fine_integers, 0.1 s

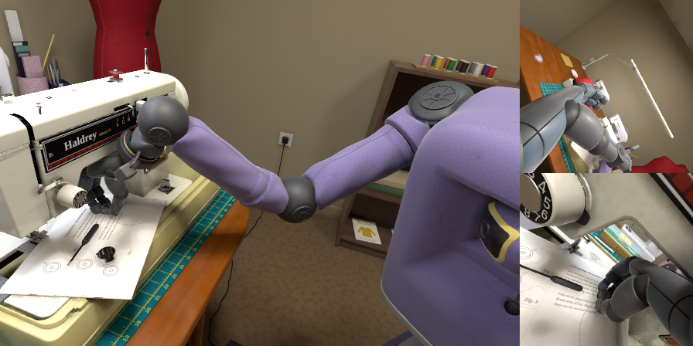R 668 -425 110, 1 -1 -100, 70 -71 2, 10, tips 17 28 105, 26 54 106, 7 54 106. L 514 90 487, 5 -98 17, -98 -1 22, 83, tips 17 11 104, 26 -92 107, 7 -92 107. Camera 683 62 447, -47 -74 -47, -87 47 14
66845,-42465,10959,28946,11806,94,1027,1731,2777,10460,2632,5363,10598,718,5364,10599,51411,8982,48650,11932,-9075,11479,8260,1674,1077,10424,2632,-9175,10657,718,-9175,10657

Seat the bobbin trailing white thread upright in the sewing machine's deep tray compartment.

66830,-42454,11003,28871,11775,98,0,1767,3150,10357,2632,5045,10482,718,5245,10582,51435,8987,48640,11926,-9081,11486,8260,1674,1077,10424,2632,-9175,10657,718,-9175,10657
